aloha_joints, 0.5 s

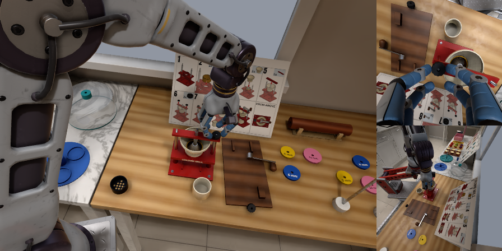R joints 63 18 105 0 57 -151, 534 -453 191, 0 0 -100, 3 100 0, 24, tips 19 -21 147, 18 19 148, -18 17 147, -18 -17 147. Torso joints 345. Base. Camera 126 -239 708, 63 -20 -75, -23 -97 7
[1.099, 0.321, 1.830, -0.005, 0.990, -2.634, 0.19, 0.019, -0.021, 0.147, 0.018, 0.019, 0.148, -0.018, 0.017, 0.147, -0.018, -0.017, 0.147, 0.345, 0.000, 0.000, 0.000]

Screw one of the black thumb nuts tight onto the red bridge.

[1.130, 0.343, 1.796, -0.004, 1.006, -1.571, 0.03, 0.019, 0.020, 0.123, 0.018, -0.033, 0.109, -0.018, -0.031, 0.111, -0.018, 0.031, 0.111, 0.345, 0.000, 0.000, 0.001]
